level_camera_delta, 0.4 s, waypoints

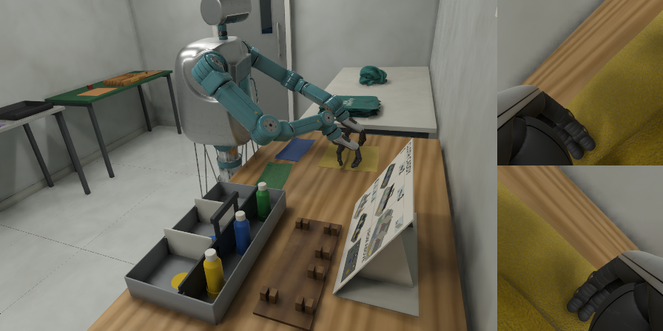R 368 663 1262, 2 100 0, 92 -2 -39, 33, tips 14 15 124, 21 63 125, 4 64 125. L 444 662 1440, 2 100 -1, -92 2 39, 21, tips 15 -23 124, 21 -58 126, 4 -59 125. Base. Camera 678, -4 45 89, 100 9 0

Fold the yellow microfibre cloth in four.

R499505499500500500492t501501500i500493500m500493500 L500504501500500500483t500491500i500510499m500508500 B500500500
